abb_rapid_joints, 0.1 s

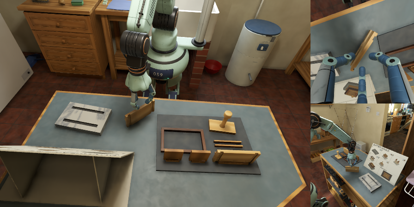R joints 10 16 109 6 44 -59, 435 -66 109, 3 4 -100, 71 71 5, 39, tips 0 -28 147, 24 14 147, -24 14 147. Torso joints 234. Base. Camera 944 25 655, -68 -4 -73, -9 100 3
MoveAbsJ [9.7,16.5,109.0,5.7,44.1,-58.6], vmax, fine, tool0;
g_MoveTo 39.2;
Set_thumb [0.0,-27.7,146.7];
Set_index [23.8,13.8,146.9];
Set_middle [-23.9,13.7,146.8];
Set_torso [233.8];
Set_base [0.0,0.0,0.0];

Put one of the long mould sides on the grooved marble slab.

MoveAbsJ [9.5,16.9,109.0,5.8,43.6,-58.3], vmax, fine, tool0;
g_MoveTo 39.3;
Set_thumb [0.0,-27.8,146.8];
Set_index [24.1,14.1,147.0];
Set_middle [-24.2,13.9,147.0];
Set_base [-0.2,0.2,0.0];
